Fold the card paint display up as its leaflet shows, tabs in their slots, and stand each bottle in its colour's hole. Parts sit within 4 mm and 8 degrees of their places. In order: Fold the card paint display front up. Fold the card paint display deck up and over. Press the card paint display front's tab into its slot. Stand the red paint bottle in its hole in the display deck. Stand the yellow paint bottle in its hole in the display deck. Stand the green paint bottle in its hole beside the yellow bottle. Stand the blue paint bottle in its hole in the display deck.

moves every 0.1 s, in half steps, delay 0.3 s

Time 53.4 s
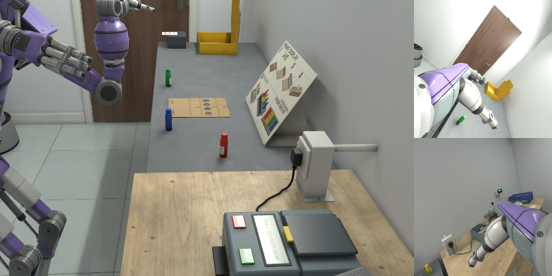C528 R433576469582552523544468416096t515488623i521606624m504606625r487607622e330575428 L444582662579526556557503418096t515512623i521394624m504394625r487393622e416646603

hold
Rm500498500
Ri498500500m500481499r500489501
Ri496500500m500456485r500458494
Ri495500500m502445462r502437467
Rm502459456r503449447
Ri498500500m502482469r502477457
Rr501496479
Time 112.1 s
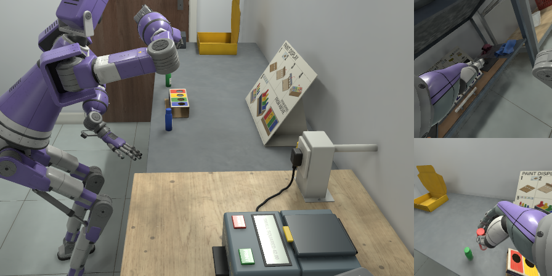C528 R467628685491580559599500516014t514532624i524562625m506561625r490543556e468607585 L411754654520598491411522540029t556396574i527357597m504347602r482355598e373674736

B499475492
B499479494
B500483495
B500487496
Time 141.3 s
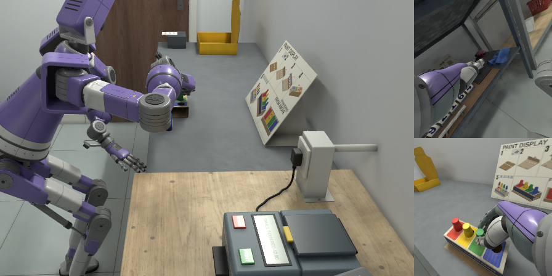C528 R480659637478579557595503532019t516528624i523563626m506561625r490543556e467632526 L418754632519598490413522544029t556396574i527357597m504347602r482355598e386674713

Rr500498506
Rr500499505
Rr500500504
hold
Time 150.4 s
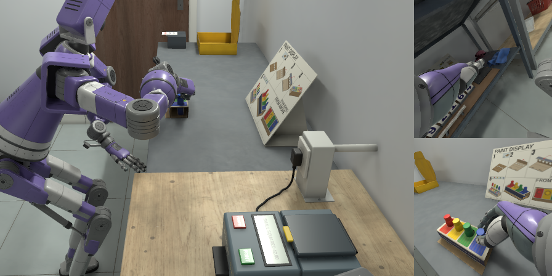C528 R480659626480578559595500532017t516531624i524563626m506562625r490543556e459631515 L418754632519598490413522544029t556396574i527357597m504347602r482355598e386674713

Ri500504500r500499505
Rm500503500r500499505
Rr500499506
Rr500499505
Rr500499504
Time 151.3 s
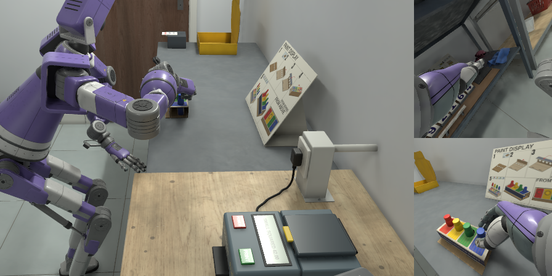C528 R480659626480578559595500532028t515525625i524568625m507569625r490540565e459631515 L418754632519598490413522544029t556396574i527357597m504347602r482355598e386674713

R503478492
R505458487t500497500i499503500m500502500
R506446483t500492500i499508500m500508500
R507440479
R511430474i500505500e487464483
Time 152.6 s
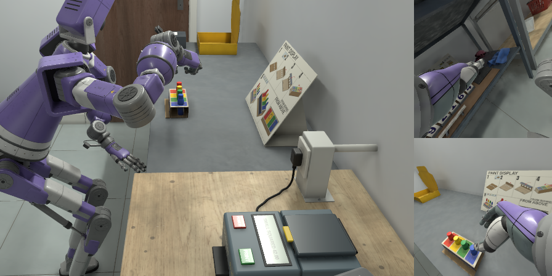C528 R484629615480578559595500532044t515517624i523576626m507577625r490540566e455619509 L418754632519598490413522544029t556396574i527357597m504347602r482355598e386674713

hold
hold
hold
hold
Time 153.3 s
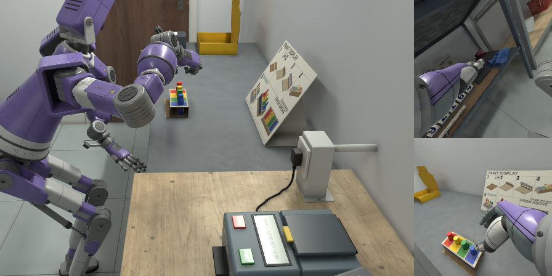C528 R484630615480578559595500532044t515517624i523576626m507577625r490540566e455619509 L418754632519598490413522544029t556396574i527357597m504347602r482355598e386674713

done
